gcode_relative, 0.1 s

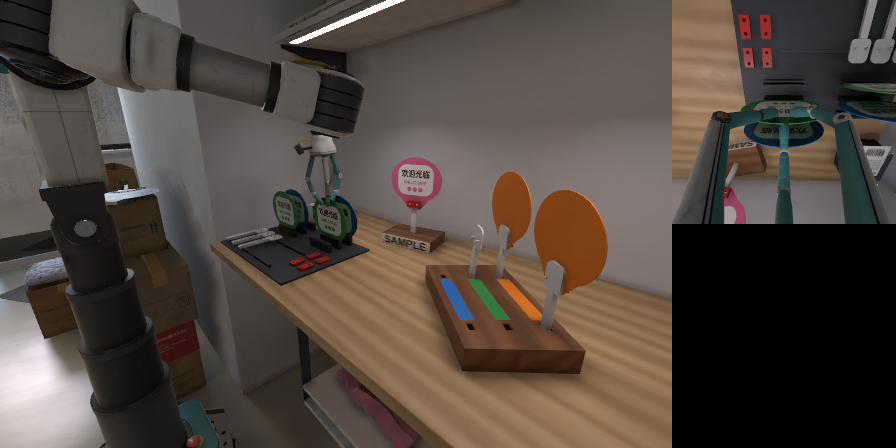R 589 -51 977, 4 0 -100, 51 86 2, 20, tips 0 -17 199, 14 8 199, -14 8 199. Base. Camera 5 -786 1209, 61 73 -31, 76 -65 -4

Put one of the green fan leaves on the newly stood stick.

G91 G1 X0.0 Y0.0 Z0.0 A0.0 B0.0 C0.0 S17.0
M100 (thumb) 0.0 3.3 -0.4
M100 (index) -2.0 -1.2 -0.6
M100 (middle) 2.4 -2.4 -0.2
